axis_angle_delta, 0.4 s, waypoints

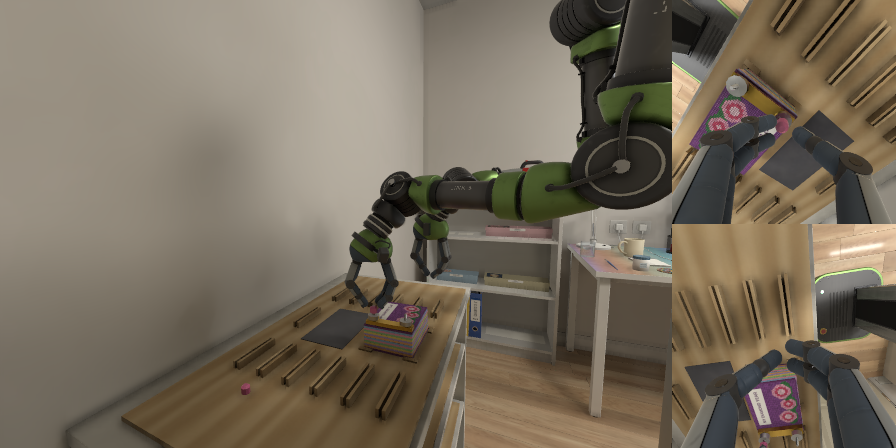R 409 -87 132, 0 0 -100, -100 5 0, 4, tips 0 -11 145, 12 10 147, -12 10 146. L 486 134 117, 0 0 -100, 82 57 0, 17, tips 0 18 145, 12 -16 147, -12 -16 147. Base. Camera 242 731 357, 48 -87 -11, -88 -48 -3

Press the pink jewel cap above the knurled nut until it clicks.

right position: 0.0 0.0 0.0; gripper: 0.4; thumb: 0.0 -0.1 0.0; index: 0.0 0.0 0.0; middle: 0.0 0.0 0.0
left position: 0.0 0.0 -1.1; gripper: 1.6; thumb: 0.0 -0.1 0.1; index: 0.0 0.0 0.0; middle: 0.0 0.1 0.0
base: 0.0 0.0 0.0
